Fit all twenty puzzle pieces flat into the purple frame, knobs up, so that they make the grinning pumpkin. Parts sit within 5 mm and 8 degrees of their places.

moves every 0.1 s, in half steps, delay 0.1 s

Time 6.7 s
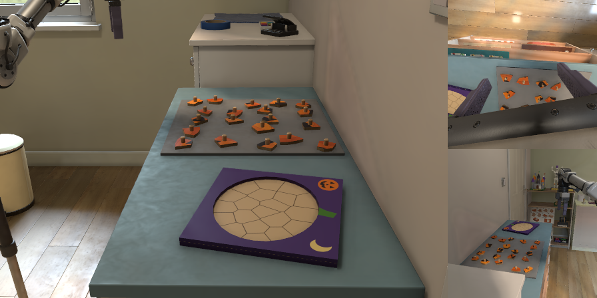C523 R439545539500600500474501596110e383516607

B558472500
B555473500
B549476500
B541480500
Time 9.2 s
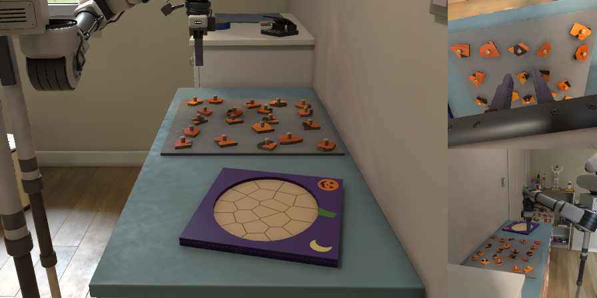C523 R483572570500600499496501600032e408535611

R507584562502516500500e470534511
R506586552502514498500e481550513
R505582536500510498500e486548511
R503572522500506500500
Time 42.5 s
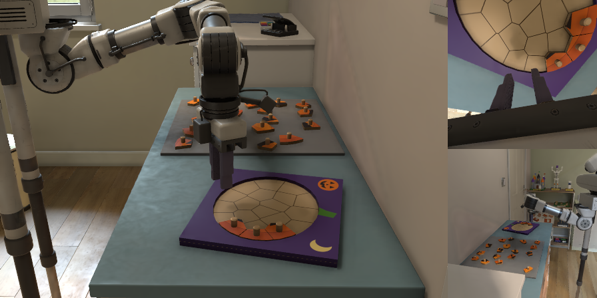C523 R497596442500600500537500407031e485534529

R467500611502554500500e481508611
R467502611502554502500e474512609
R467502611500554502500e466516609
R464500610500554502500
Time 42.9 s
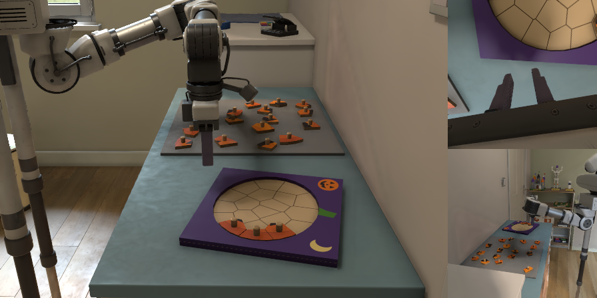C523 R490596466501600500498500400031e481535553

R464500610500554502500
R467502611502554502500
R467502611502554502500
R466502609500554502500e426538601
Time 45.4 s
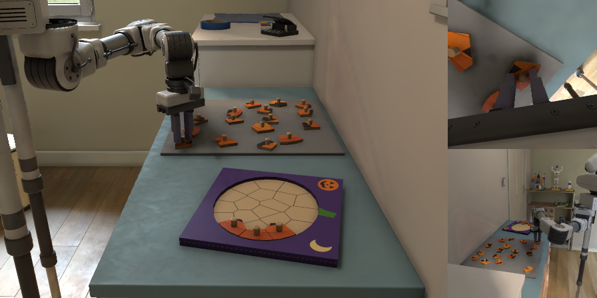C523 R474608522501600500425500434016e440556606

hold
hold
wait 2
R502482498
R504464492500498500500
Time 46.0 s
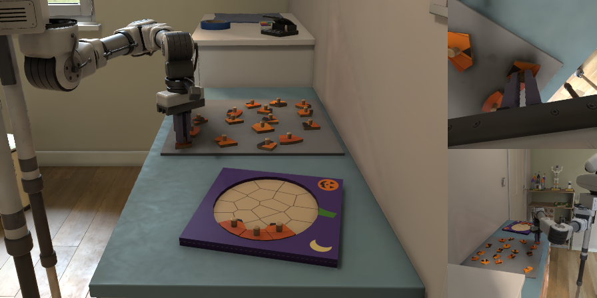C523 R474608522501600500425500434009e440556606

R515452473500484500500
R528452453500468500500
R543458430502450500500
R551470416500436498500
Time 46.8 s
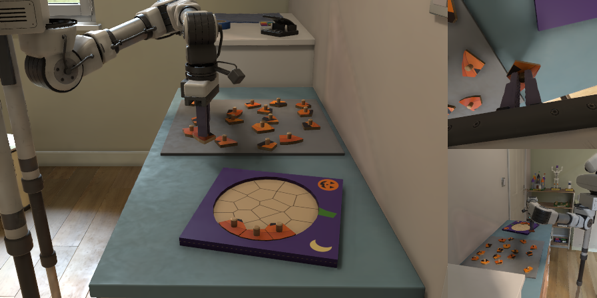C523 R490595495500600501483501402009e464539584

R558500406498428498500
R556500406500426498500
R556502406500426498500
R558502406500428498500
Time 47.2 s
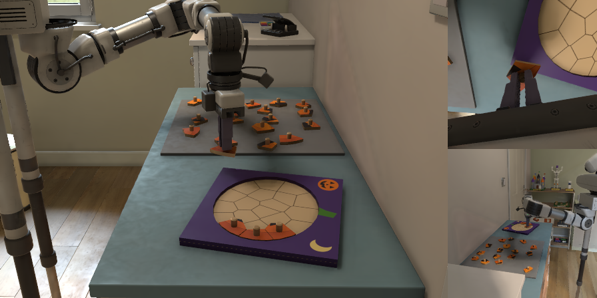C523 R502595474500600501535501406009e476534563

R558500406498428498500
R558500406498428498500
R558500406498428498500
R558502404500428498500
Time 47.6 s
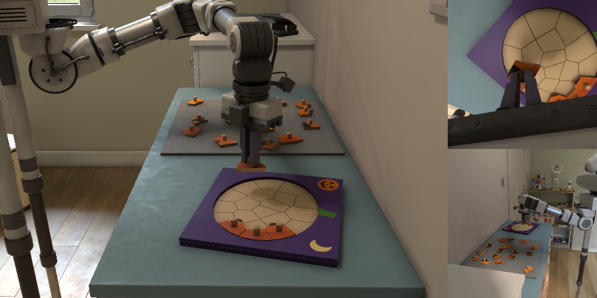C523 R514595454499600501578501437009e483532542

R558508406500426498500
R558514408498428498500
R553524420498436498500
R543530432500446498500
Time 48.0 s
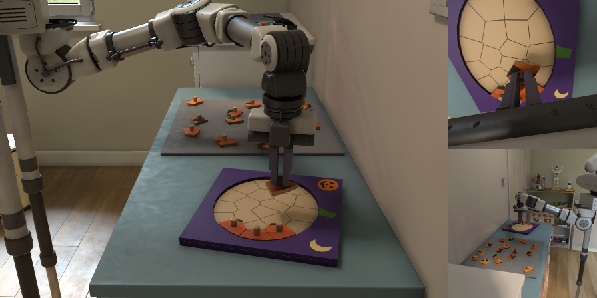C523 R525596434499600500599501485009e485535517

R532536453500462498500
R521536471500476498500
R512528490
R504518496
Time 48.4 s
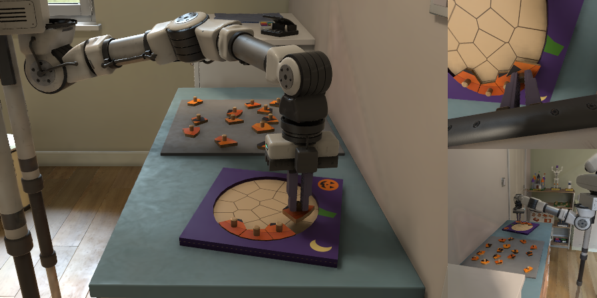C523 R531603424500600500599500510009e484541502

hold
hold
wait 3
R500504500
R498508500500500502500
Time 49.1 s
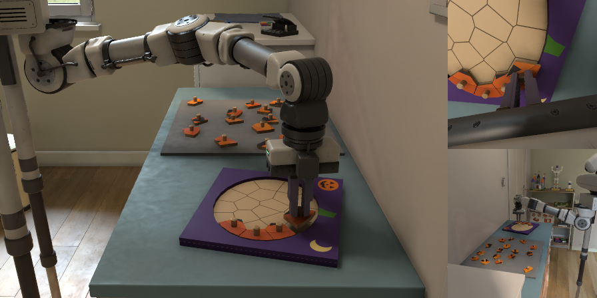C523 R531605424500600500600500510009e484543501

R498512500
R498510500
R500510500
R500510500
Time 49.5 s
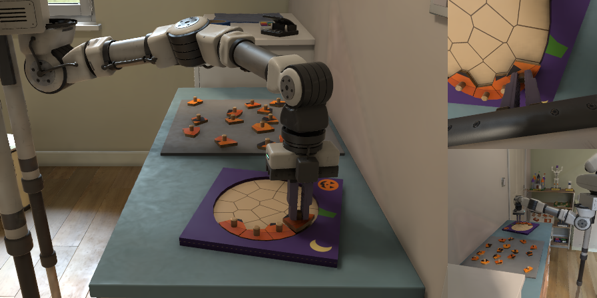C523 R531607424499600500600501510009e484544501

R500510498
hold
hold
hold
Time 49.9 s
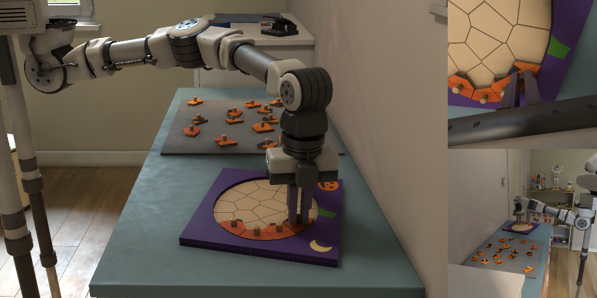C523 R531608424499600500600501510009e484545501

R500500500498500500512
hold
hold
hold
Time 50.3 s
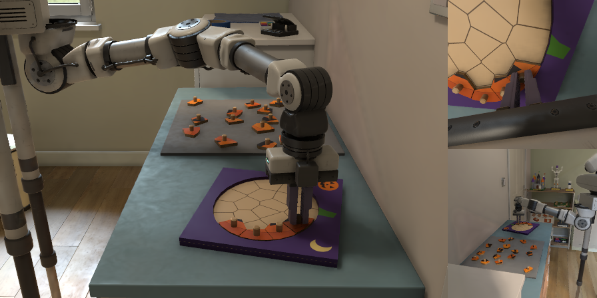C523 R531608424499600499599501510009e484545502

hold
hold
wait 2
R500482504
R502464510500498500500
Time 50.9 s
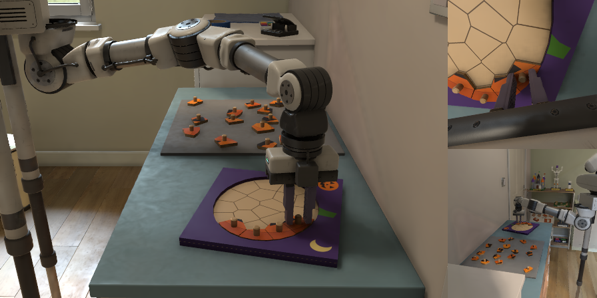C523 R531608424499600499600501510021e484545502

R505452532500494500500
R508454558500490500510
R515462585498484500500
R518472603498480500500
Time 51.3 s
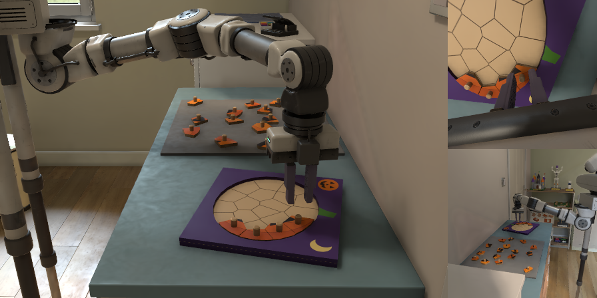C523 R532600431499600499599501514021e485539508

R519486611498478500500e500482606
R517494611498476500500e496488602
R519500613498476500500
R519500611498476500500
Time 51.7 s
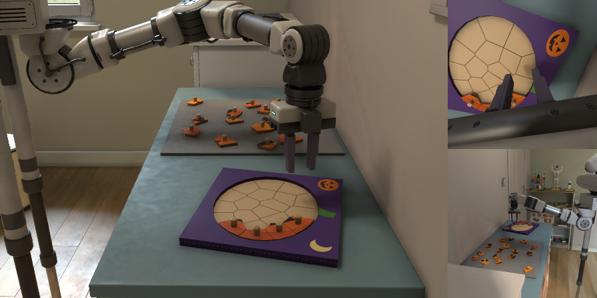C523 R536596453500600497595501530031e485535530

R519500613498476500500
R519500611498478498500
R519500613498478498500e469476575
R519500613498476500500e465470565
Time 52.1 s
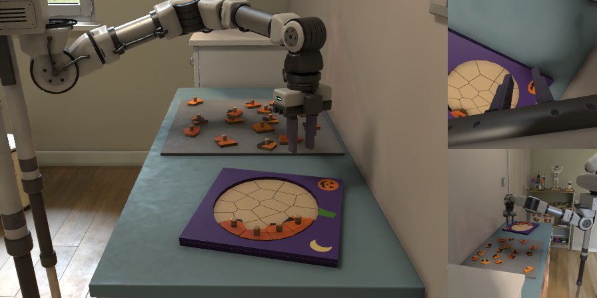C523 R540596477502600496589501546031e481532549

R519500613498476500500e464476561
R519502611498478498500e466486559
R519500611498478498500
R519500613498476498500
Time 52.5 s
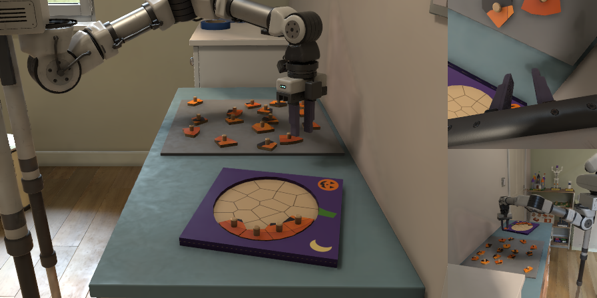C523 R544596501504600494580501560031e473527563

R519500613498476498500
R519500613498476498500
R521500611498478498500
R521500613500478498500
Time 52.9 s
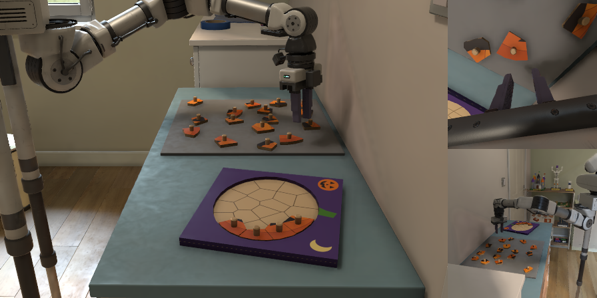C523 R548596525506600493568501573031e467527574

R519500613500476498500
R519500613500476498500
R519500613498476496500
R519500611498478496500
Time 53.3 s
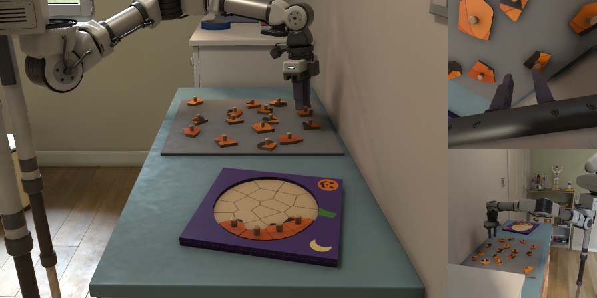C523 R553596550508599493554501584031e462529581

R519498611500478498500
R521500613500476498500
R521506613500476496500
R518510609500478496500
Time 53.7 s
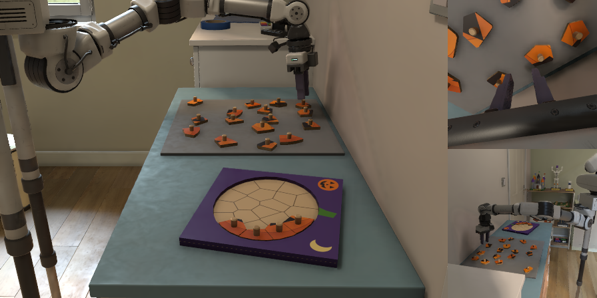C523 R557596574511599494539501592031e460532585

R516514595500484498500
R513520578502490498500
R510524552
R505520528
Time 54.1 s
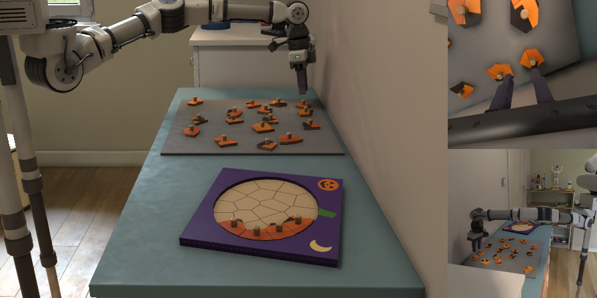C523 R560599594514599495528501596031e462539586

R502512510
hold
hold
R502514500
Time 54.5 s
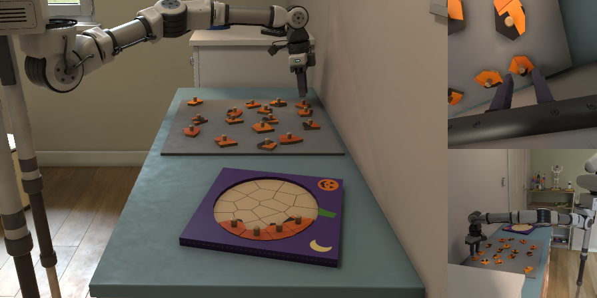C523 R561602598514599496527500596031e463541586

R502530500500500502500
R502534498
R500526498500500500468
R500514500
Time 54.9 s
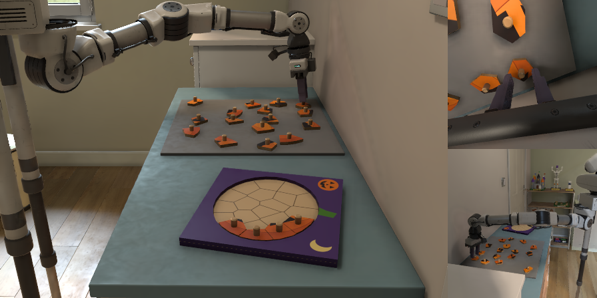C523 R561607598513599496527501596031e464544586

hold
hold
hold
hold
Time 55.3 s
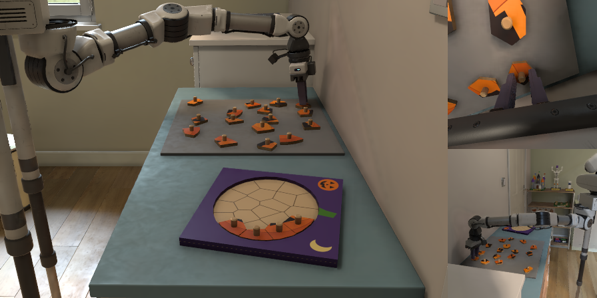C523 R561609598514599496527500596014e464544586

hold
hold
hold
R500482496
R498464490500502500500
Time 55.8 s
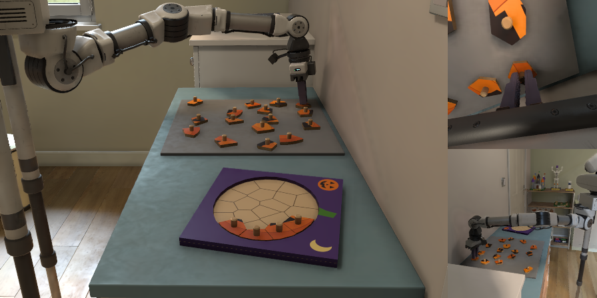C523 R561608598514599496527500596010e464544586

R491450468500512500500
R484450445500526502500
R479458419500542502500
R472470399498554500500
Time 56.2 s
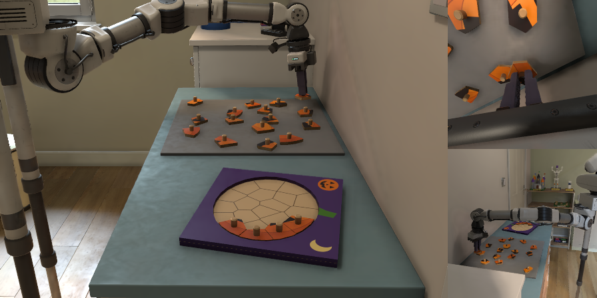C523 R559598589513599494540500592010e462538586

R469484387498560500500
R469492387500562500500
R469500385500562502500
R469500387498560502500
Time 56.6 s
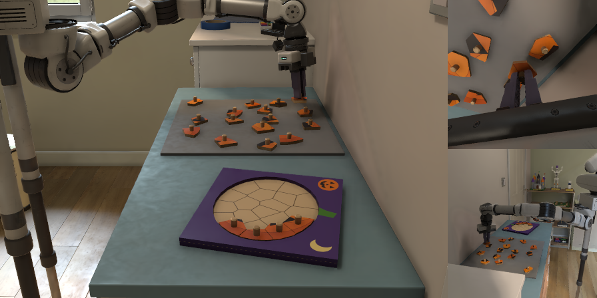C523 R553595566510599489575500566010e458533588

R467500387498560500500
R467500387500562500500
R469500387500562500500
R469500387498560502500
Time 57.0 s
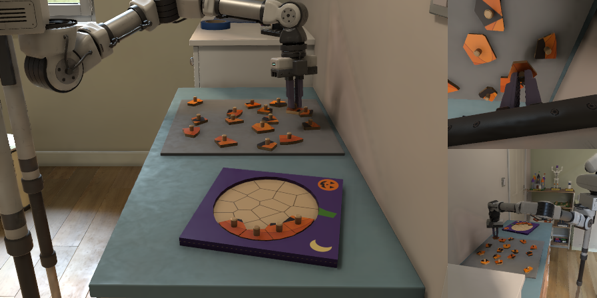C523 R546595542504599486597500526010e459531586

R467502387498560502500
R467500387500560500500
R469500389500560500500e537514462
R469500389500560500500
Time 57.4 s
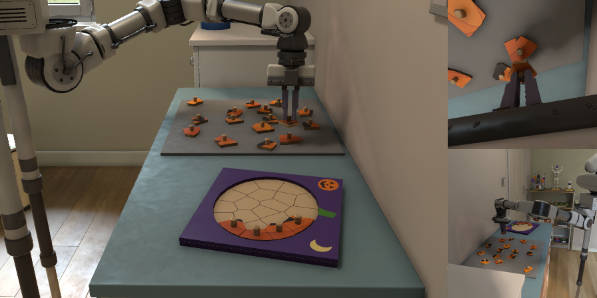C523 R539595518497599486598500482010e465532579

R469502389498560500500
R469500389498560500500
R470500391500560500500
R470500391500560500500
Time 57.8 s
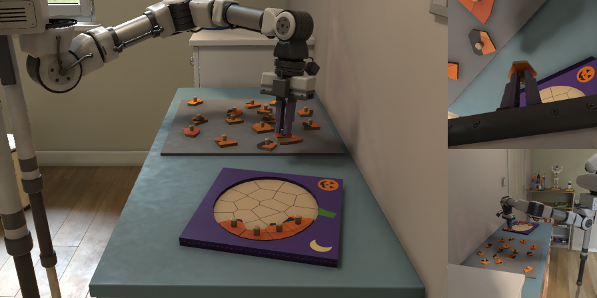C523 R532595494491599488580500441010e474535569

R469500389498560500500
R469500389498560500500
R469500389500560500500
R470500391500560500500
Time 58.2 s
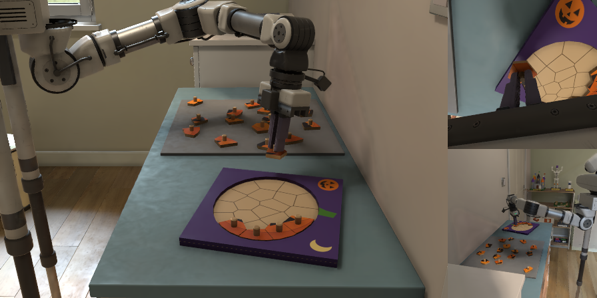C523 R525595471486599492547500412010e482537553

R470500391500560500500
R472500391500560500500
R472504391500560500500
R472512393498558498500
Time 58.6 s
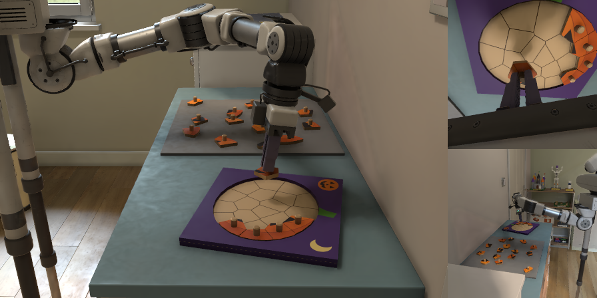C523 R519595447484599499503500400010e486540531

R474520405498552498500
R479526421500544500500
R486532445500532500500
R491534464500520500500
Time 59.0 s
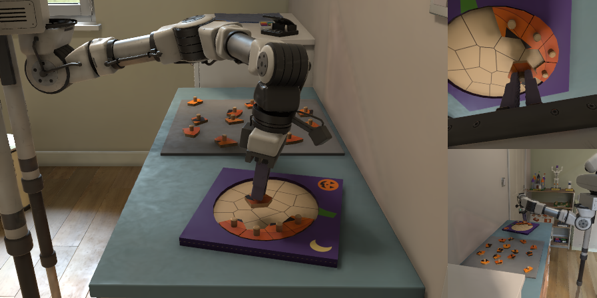C523 R513600428485599505468500405010e486543510

R497524482498510500500
R500516494
R500508500
hold
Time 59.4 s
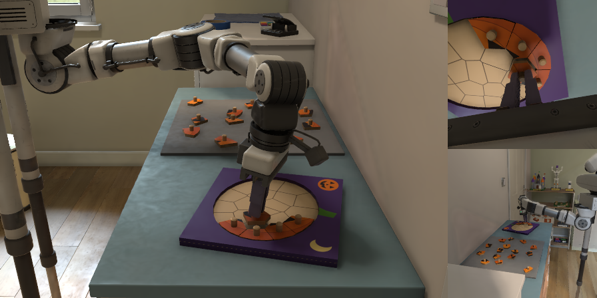C523 R513605425485599505461499408010e486547505

R500500500
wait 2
R500504500502500500500
R500508500
R498510498
R498510498
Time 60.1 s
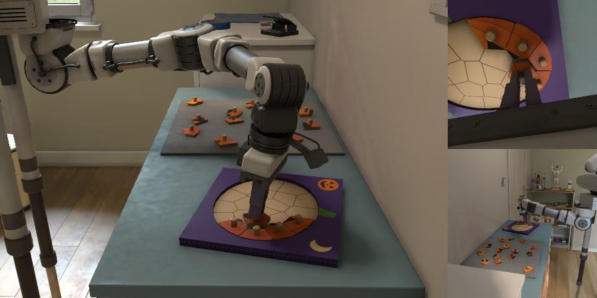C523 R513605425485599506461500408010e486547505

R500510498
R500510500
R500506500
hold
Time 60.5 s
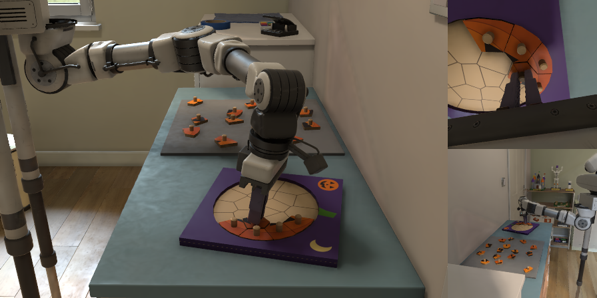C523 R512608425485599506461500408010e486548505

hold
R500500500500500500512
hold
hold
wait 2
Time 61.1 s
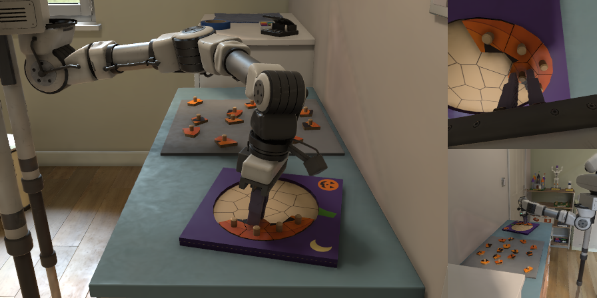C523 R512608425485599506461500408022e486548505

hold
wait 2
R500482504
R500464510
R503454534500500498500
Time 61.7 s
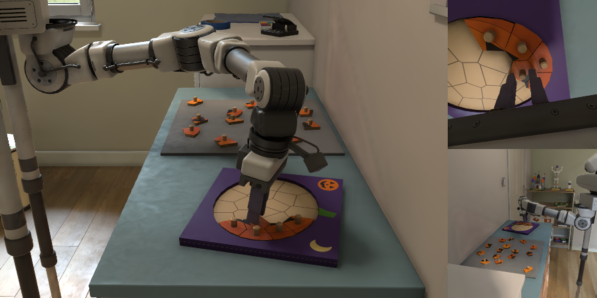C523 R512605425485599506461500408022e486548505

R509456562500502498510
R514464588500506498500
R514474604498506498500
R515486611498506498500
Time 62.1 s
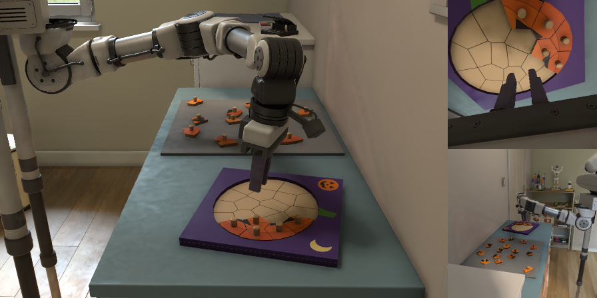C523 R515597440487599506459500409022e487542517

R515494615500508498500
R515500615500508498500
R517502613498506498500
R517500613498506498500
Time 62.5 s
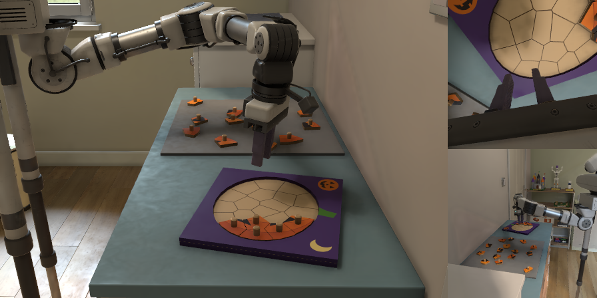C523 R518596464490599505455500411032e485539540

R517500613500508496500
R515500613500508496500
R515500613498506498500
R517500613498506498500e459508582
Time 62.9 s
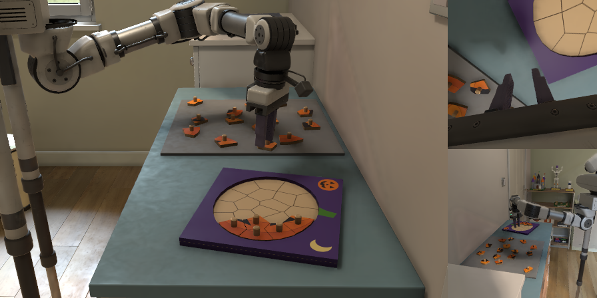C523 R521596488493600504450500413032e479539561

R517500613500508498500e457510576
R515500613500508498500e455512572
R515500613498506498500e451506568
R517500613498506496500e450506562
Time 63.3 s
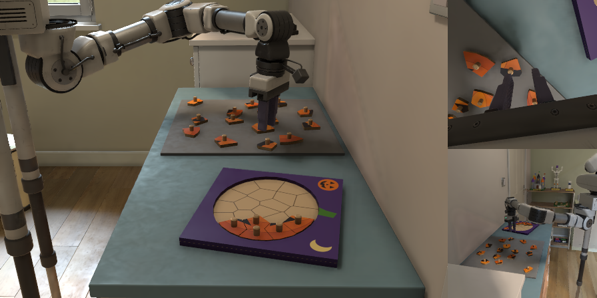C523 R525596513495600502445499416032e470541578

R517500613500506496500
R517500613500506498500
R517502613498508498500
R517506613498508496500
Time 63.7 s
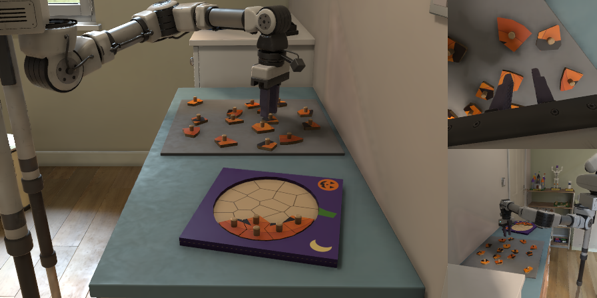C523 R529596537497600501442499419032e460542590

R514510610498506496500
R512516598500504498500
R511522580
R508524552500502500500
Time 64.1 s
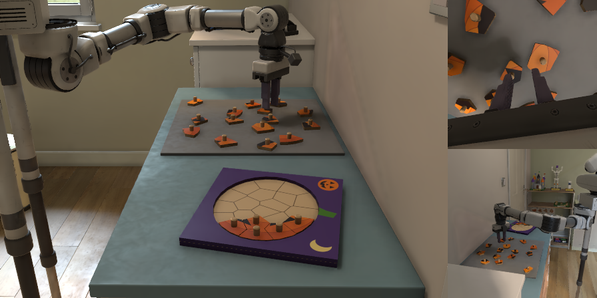C523 R532598559499600500438499421032e451545598

R503522526
R500514510
hold
hold
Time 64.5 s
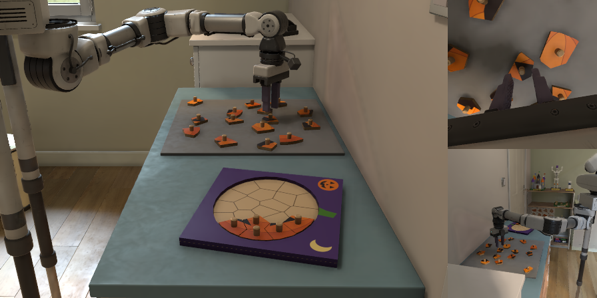C523 R532602564499600499438499422032e449548599

hold
R502514500
R504528500
R502530500
R500522500500500502468
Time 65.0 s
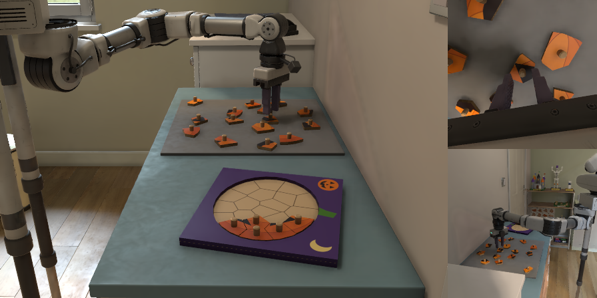C523 R533605564499600500438499422032e450549599

R500512500
R500506500
hold
hold
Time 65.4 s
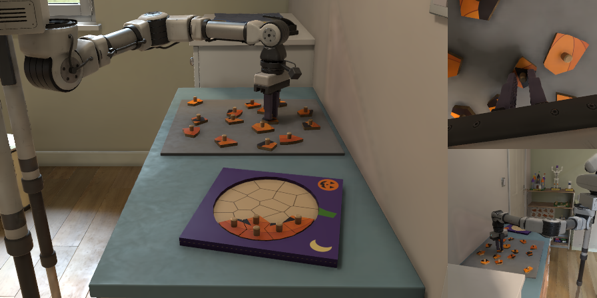C523 R533608564498600500438499422012e450551599

hold
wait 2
R500484496
R500466490500498500500
R499452472500490498500
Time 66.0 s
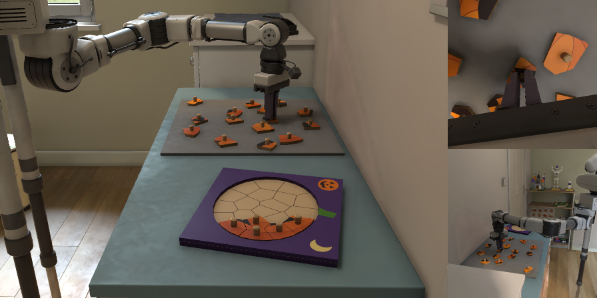C523 R533607564499600500438499422009e450550599

R496450448500480500500
R495458422500468500500
R494468402500460500500
R492480394500456500500
